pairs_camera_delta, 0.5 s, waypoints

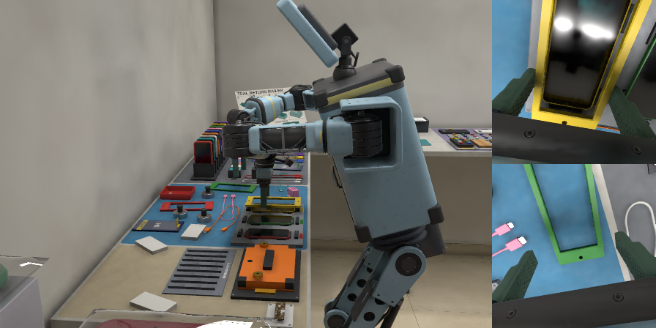R -24 25 1989, 3 96 26, 28 -26 93, 96. L 67 124 1746, 2 96 27, -12 27 -96, 88. Base. Camera 1486, -2 -96 -27

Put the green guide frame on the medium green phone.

R: position x=+0 y=+58 z=+16 rotation rx=+0.2 ry=-0.1 rz=+0.4 | L: position x=+0 y=+15 z=+5 rotation rx=+0.1 ry=+0.0 rz=+0.0 grip=-8 | base forward=+0 left=+0 turn_left=+0.0
